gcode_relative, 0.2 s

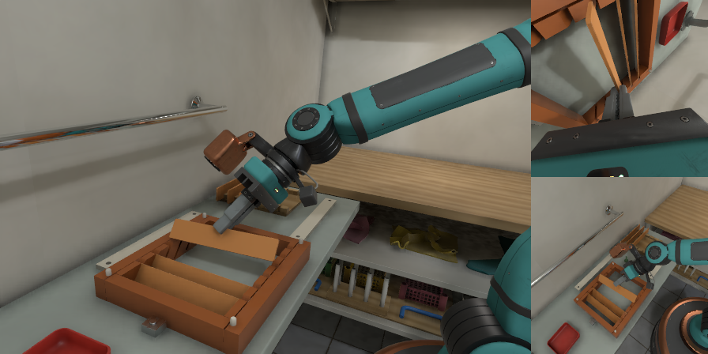R 470 299 79, 36 62 -69, -15 77 62, 3. Camera 96 704 345, 56 -77 -30, -80 -60 6

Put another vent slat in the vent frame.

G91 G1 X0.3 Y2.2 Z-3.0 A0.0 B0.0 C0.0 S0.0
